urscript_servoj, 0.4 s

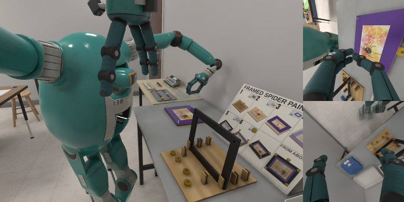R joints 96 81 -47 107 115 -116 -33, 370 -286 1195, 0 0 -100, 0 100 0, 126, tips 0 -75 146, 12 74 147, -12 74 147. L joints 90 82 -120 67 -38 96 25, 321 478 921, -54 -42 -73, 56 47 -69, 0, tips 0 5 145, 12 -7 147, -12 -8 146. Torso joints 483. Base. Camera 529 -545 1264, -39 84 -37, 91 42 -1
servoj([1.6699, 1.4081, -0.8223, 1.8674, 2.0137, -2.0171, -0.5785]) # right
rq_move(0) # right
set_thumb([0.000, -0.075, 0.146]) # right
set_index([0.012, 0.074, 0.147]) # right
set_middle([-0.012, 0.074, 0.147]) # right
servoj([1.5783, 1.4249, -2.0933, 1.1682, -0.6572, 1.6796, 0.4330]) # left
rq_move(255) # left
set_thumb([0.000, 0.005, 0.145]) # left
set_index([0.012, -0.007, 0.147]) # left
set_middle([-0.012, -0.008, 0.146]) # left
set_torso([0.483])
set_base([0.000, 0.000, 0.0000])

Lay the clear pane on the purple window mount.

servoj([1.4787, 1.3081, -2.0735, 0.9509, -0.6243, 1.7193, 0.3362]) # left
set_thumb([0.000, -0.015, 0.132]) # left
set_index([0.012, 0.012, 0.137]) # left
set_middle([-0.012, 0.010, 0.137]) # left
set_base([0.000, 0.000, 0.0001])
